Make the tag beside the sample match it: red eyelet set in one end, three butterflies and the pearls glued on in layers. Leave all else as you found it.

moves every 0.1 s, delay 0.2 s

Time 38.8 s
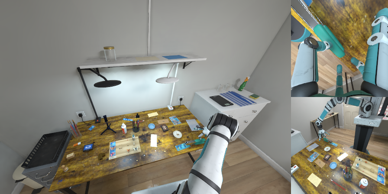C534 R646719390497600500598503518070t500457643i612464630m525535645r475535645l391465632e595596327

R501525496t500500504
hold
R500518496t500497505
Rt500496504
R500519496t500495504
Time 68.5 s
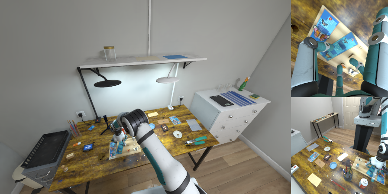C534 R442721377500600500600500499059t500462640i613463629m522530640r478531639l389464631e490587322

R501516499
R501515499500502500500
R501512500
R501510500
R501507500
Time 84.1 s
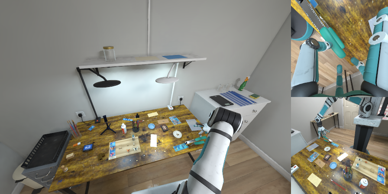C534 R642707388500600500598500518070t500457645i613464629m525535645r475535645l387463629e590584323

R506513499
R505516499
R505516500
R503516500
R502514500
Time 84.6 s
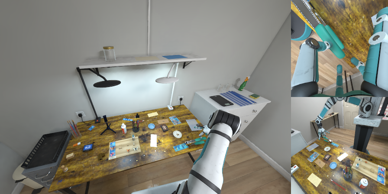C534 R645715388499600500598501518071t500456645i613464629m525535645r475535645l387463629e593591325

R501515498
R501518498
R500522498
R500524498t500502502
R500524498
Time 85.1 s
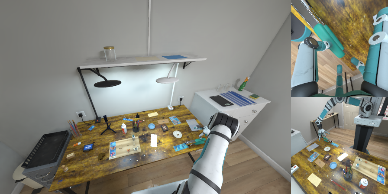C534 R646718389497600500598503518070t500457644i613464629m525535645r475535645l387463629e595595326

R500523498t500501503
R500521498t500500503
R500520498
Rt500499503
hold
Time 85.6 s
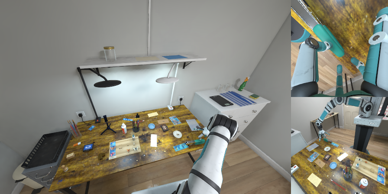C534 R646721390496600501598504518069t500458644i613464629m525535645r475535645l387463629e596598327

Rt500498504
hold
R500519496t500498504
R500516496
R501510496
R500502497t500497503
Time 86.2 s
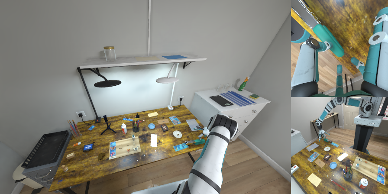C534 R646720390495600501598505518069t500458645i613464629m525535645r475535645l387463629e596598327

R499494497
R497486498
R495479499
R493476498t500498500
R492478497
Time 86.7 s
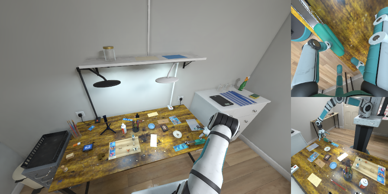C534 R645715388498600500598501518070t500457648i613464629m525535645r475535645l387463629e593592324

R492482498t500498499
R492487498500501499500t500500498m499498498r501498498
R489489497500506499500t500505494m497496495r503496495
R482490495500513499500t500505494
R470491493500523499500t500502498m499500500r500499500
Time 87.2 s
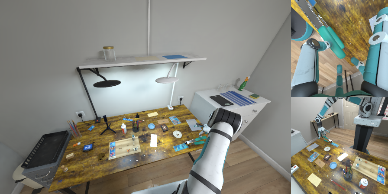C534 R641707387500600500599500517068t500457646i613464629m525534644r476534644l387463629e589583322

R459493492501532499500t500507497i499500501m496495497r503495497l502501502
R454497491501536499500t500501498i500499500m500499499r500499499l501500500
R454501491501536499500t500505497i499500501m498497498r502497498l502500502
R455505491501536499500t500498500i500500499m502502500r499502500l499500499
R454508490502537500500t500498500m501502500l499500499
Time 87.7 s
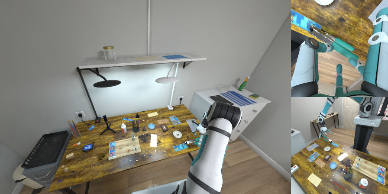C534 R623704384503600501594498466056t500464640i613463629m521529640r479529640l389464630e579571321

R454511490502537500500i502500498
R455515490502536499500i502499498l497499497
R457522491502535499500i502499498l496499496
R461529492502532500500i504499496
R472529494501523500500l496499496
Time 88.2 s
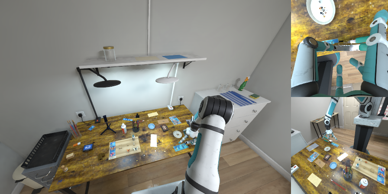C534 R597712379506600502546499411060t500462640i610464632m522531640r478531640l390464632e568567323

R484523496501513500500
R493513497
R498504498500502501500
R500499499
R500499500500500500500
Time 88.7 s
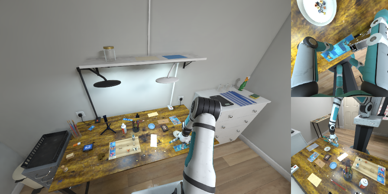C534 R588722377506600502524500403060t500462640i611464631m522531640r478531640l389464631e566572327

hold
R500499499
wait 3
R501500499
hold
hold
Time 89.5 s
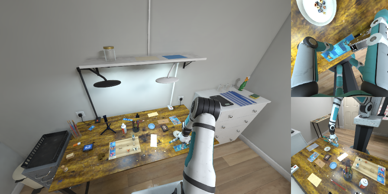C534 R588722377506600501524500403060t500462640i611464631m522531640r478531640l389464631e566572328

hold
R500503498
R500507497
R500512496
R501516496
R501517496
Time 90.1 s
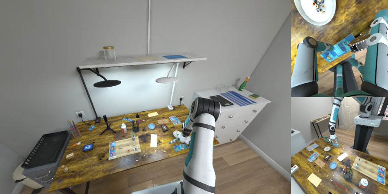C534 R589725376506600501524500403060t500462640i611464631m522531640r478531640l389464631e567574329

R501514497
R500511498
R500508499
R499506499
R500504499
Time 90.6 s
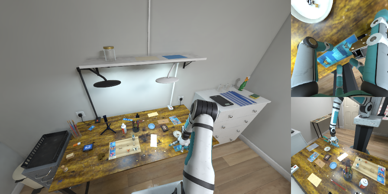C534 R589733375506600501524500403060t500462640i611464631m522531640r478531640l389464631e569579332

Ri502499498
R500500499
Rt500502498m499498498r501499498l498499498
Rt500503498m499498499r501499499
Rt500508497i499500500m496494498r504495498l501500500
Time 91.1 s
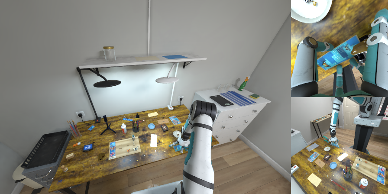C534 R589734375506600501524500403059t500462639i611464631m522530639r478530639l389464631e569580332

Rt500512494i496501503m494491496r506491496l503501503
Rt500510495i494502505l506502505
Rt500506497i495502504m497495497r503495497l505501504
R500501499t500506497i497502502r503495497l505501504
Rt500505497i498501501l505501503
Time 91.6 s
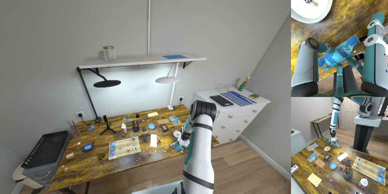C534 R589734375506600501524500403047t500469636i604466637m518526637r481526638l394466636e569580332

R500502499t500504497i500501500m499497498r502497497
Rt500502499i501500499m500498499r501498498l503501502
R500501498t500501499i503500498m500499499r500499498l506502504
Rt500499500i505499497m501500500l505502503
Ri507498495r499500499l501501501
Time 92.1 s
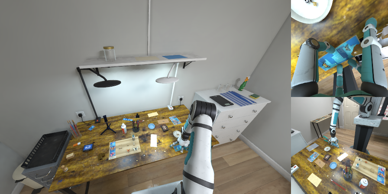C534 R589734375506600501524500403049t500468636i597468642m518527636r481527637l399467639e569580333

Rt500500499i508498494m501500500r499500499l499500499
Ri507498494l498500499
R500501499i507499495l498499498
Ri506499495m501500500r500499499l497499498
R500501499
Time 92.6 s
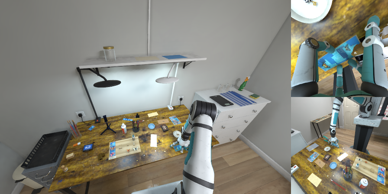C534 R589734375506600501524500403050t500467635i602466638m519527635r481528636l398467638e569580333

hold
Ri504499497l499500499
Rl498500498
hold
Rt500501499l499500500
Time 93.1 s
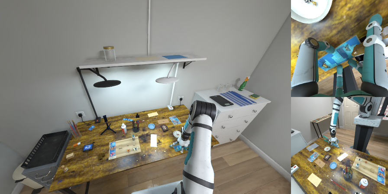C534 R589735375506600501524500403050t500467634i606465635m519527635r481528636l395466636e569581333

hold
hold
Ri501500499m500499500l499500499
R500499499
R499499499
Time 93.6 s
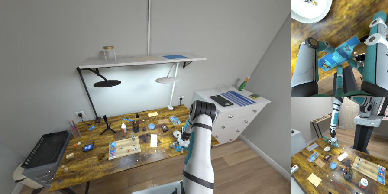C534 R589735375506600501524500403050t500467634i608465634m519527635r481528636l394466635e569581333

R497498498l501500500
R493499497
R488500497
R484499497
R480494496
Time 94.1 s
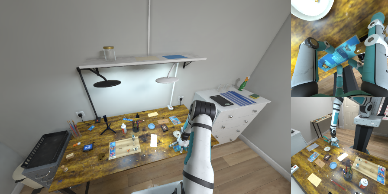C534 R585735374506600501524500403050t500467634i606465635m519527635r481528635l395466635e567580333

R476479496500498500500
R471465497500496500500
R461459497500493500500
R452461498499489501500
R444468500499485501500
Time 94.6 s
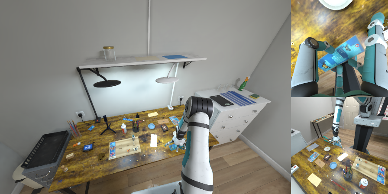C534 R568720373506600502532500405050t500467634i606465635m519527635r481527635l395466635e557568328

R440477501499482501500
R437484501498481501500
R435489501498480501500
R434493502499479501500
R435494502499479502500
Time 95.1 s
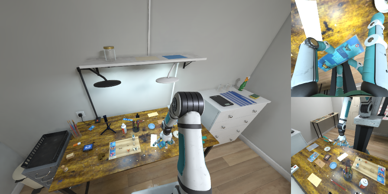C534 R539711373505600501559498419050t500467634i606465635m519527635r481527635l394466635e538560321

R435495502499480502500
R435496502499480502500
R434497502499479502500
R434497503499479502500
R435498502499479501500
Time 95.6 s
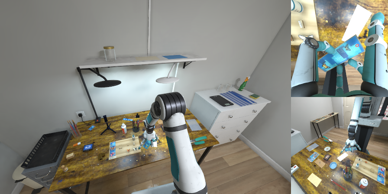C534 R500708375503600501587498451050t500467634i606465635m519527635r481527635l394466635e521561320

R435498502499479501500
R435500502499479502500
R435502503499479502500
R437507503500479502500
R439514502500480502500
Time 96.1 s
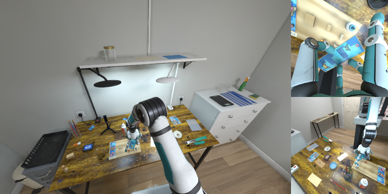C534 R464709376502600500599498488050t500467634i606465635m519527635r481527635l394466635e504569319

R447527501500483502500
R457537502500486502500
R474538501500491501500
R488531500500495501500
R497517500
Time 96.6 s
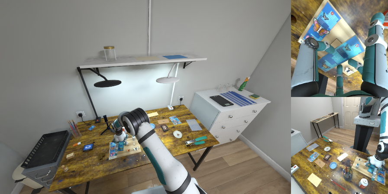C534 R442723377501600500599499514050t500467634i606465635m519527635r481527635l394466635e490588323

R501505500
hold
hold
hold
hold
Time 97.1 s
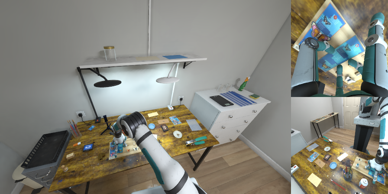C534 R441728377500600500599500515050t500467634i606465635m519527635r481527635l394466635e488592324

hold
R501499500
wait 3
R501500499
R501502499
R501505500500501499500
R501507500
R501507499500501499500
R501504499
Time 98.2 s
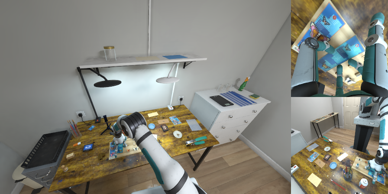C534 R441731377501600500599499514050t500467634i606465635m519527635r481527635l394466635e488594324

R501502499
R501501499
hold
hold
Rt500501500i504499497
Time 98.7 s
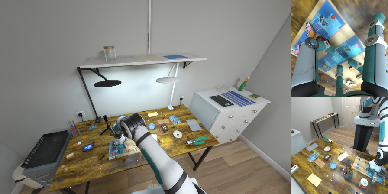C534 R441732377502600500599498514050t500467634i606465635m519527635r481527635l394466635e487596325

Rt500500501m501500500l498499499
Rt500499501i504499497m501501501r499501501l496498497
Rt500497503i504499496m502502502r498502502l494498495
Ri503499497m502502502
Ri504499496
Rt500499500i504499496
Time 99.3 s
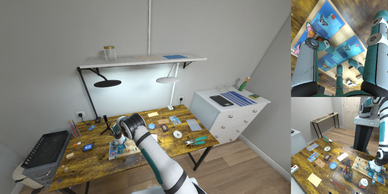C534 R441732377502600500599498514053t500465636i610465632m520528636r480529637l390464631e487595325

Rl499500499
Rt500500499
Ri502499498
Rt500500501
Ri504498496
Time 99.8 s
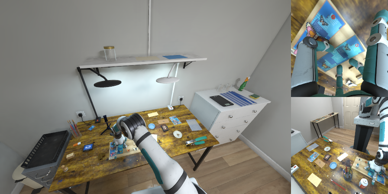C534 R441732377502600500599498514055t500464636i610465632m521529637r479529637l388464629e487595325

Ri503499497
hold
Rt500498502m501502502r499501502
Rt500497503m502503504r498502504
R501498499t500499502m501501502r499501502
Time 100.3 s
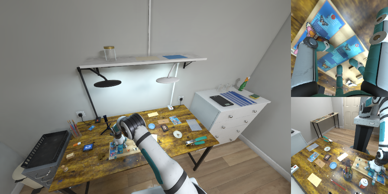C534 R441732377502600500599498514057t500463638i613463629m521529638r479530638l387464629e487595325

R501497499t500497504m502503504r498503504
R501495500
R501491500
R501487499
R501484499
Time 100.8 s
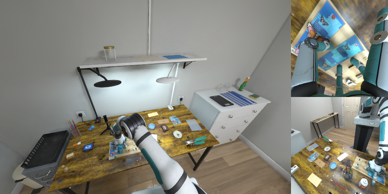C534 R441730377502600500599498514066t500459643i613463629m524533643r476534643l387464629e487594324

R501483499
R501484499
R501486500
R501492500
hold
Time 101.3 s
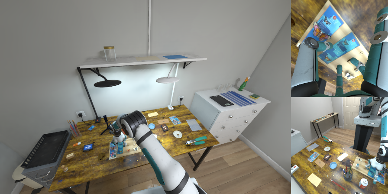C534 R441723377502600500599498514067t500459643i613463629m524534643r476534643l387464629e489589323

R501499499
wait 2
Rt500493503m504505503r496505503
Rt500477506m513518506r487518506
Rt500463505m522531505r478531505
Rt500462500m522531500r478531500
Rr485521497
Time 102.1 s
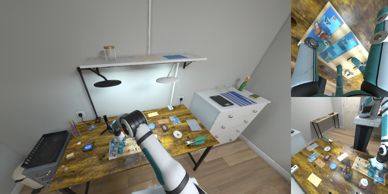C534 R441722377502600500599498514110t500436650i613463629m537551649r463551650l387464629e489588322

Rt500488497m508511497r492511497
Rt500495499
hold
hold
R502496499501498499500t500505500m499498500r501498500
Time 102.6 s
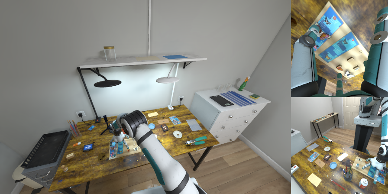C534 R441722377502600500599498514158t500410647i613463629m553573646r448573647l387464629e489588322

R504493500502496499500t500509500m497495500r503495500
R506492500504493498500t500511500m495493500r505493500
R509493501505491497500t500510500m494492500r505492500
R509493501505489497500t500508500m494492500r506492500
R510495500505489497500t500506500m494492500r506492500
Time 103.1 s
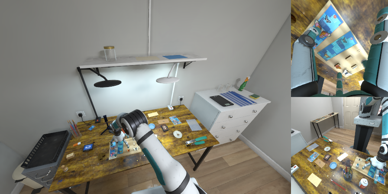C534 R443720378505600505597494523143t500422647i613463629m547565647r453565647l387464629e489585321

R510496501506489496500t500504500m494491500r506492500
R510496501506489495500t500505500m493491500r506491500
R510497501506489495500t500506500m493491500r507491500
R509497501505490496500t500507500m493491500r507491500
R509498500505490495500t500507500m493491500r507491500
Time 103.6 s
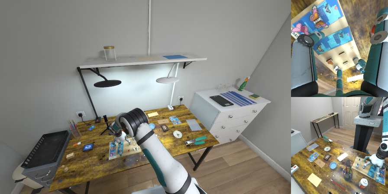C534 R448718379509598515590485540118t500430647i613463629m539553647r461553647l387464629e490581318

R510498500505489495500t500508500m493491500r507491500
R510499501505489495500t500508500m493491500r507491500
R510499502505490494500t500508500m493490500r507491500
R510499501505490494500t500508500m494491500r507490500
R510498501505490494500t500509500m497496500r503495500
